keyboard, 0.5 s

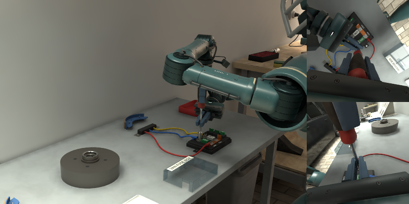R 192 552 1437, -46 30 -84, -88 1 48, 7. L 192 454 1440, 1 100 0, -6 0 -100, 33. Base. Camera 652, 1 31 95, 100 -2 0

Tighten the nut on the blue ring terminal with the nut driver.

L> w1 i1 e60 j1 x33
